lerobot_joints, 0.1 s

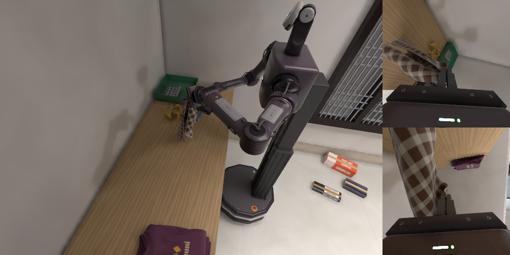R joints 15 26 -39 93 -39 4 21, 483 75 294, 29 92 -26, -96 29 -3, 2. L joints 80 68 -81 119 -38 -1 -3, 540 107 476, 50 -64 -59, 36 -46 81, 2. Torso joints 936. Base. Camera 332 998 1145, 14 -70 -70, -98 -22 2
{"right_j1.pos": 15.3, "right_j2.pos": 25.6, "right_j3.pos": -38.6, "right_j4.pos": 92.7, "right_j5.pos": -38.8, "right_j6.pos": 4.1, "right_j7.pos": 20.9, "right_grip.pos": 2, "left_j1.pos": 80.1, "left_j2.pos": 67.9, "left_j3.pos": -80.9, "left_j4.pos": 119.2, "left_j5.pos": -37.6, "left_j6.pos": -1.2, "left_j7.pos": -3.3, "left_grip.pos": 2, "t1.pos": 936.4, "forward.pos": 0.0, "left.pos": 0.0, "turn_left.pos": 0.0}

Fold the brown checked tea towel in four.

{"right_j1.pos": 15.0, "right_j2.pos": 29.6, "right_j3.pos": -38.0, "right_j4.pos": 99.6, "right_j5.pos": -39.8, "right_j6.pos": -2.7, "right_j7.pos": 22.6, "right_grip.pos": 0, "left_j1.pos": 80.6, "left_j2.pos": 69.4, "left_j3.pos": -80.5, "left_j4.pos": 122.8, "left_j5.pos": -39.8, "left_j6.pos": -6.2, "left_j7.pos": 1.1, "left_grip.pos": 0, "t1.pos": 936.5, "forward.pos": 0.1, "left.pos": -0.2, "turn_left.pos": 0.0}
